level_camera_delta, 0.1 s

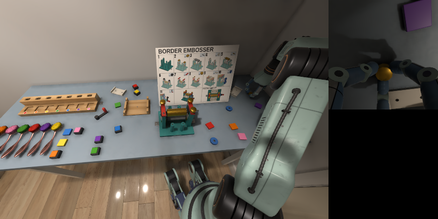R 545 484 494, 0 100 0, -100 0 -9, 19, tips 0 -17 146, 16 10 146, -15 8 147. Base. Camera 507, 0 80 60, 100 0 0

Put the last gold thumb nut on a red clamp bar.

R500491500500500500485t500512494i483490490m517491490 B500500500
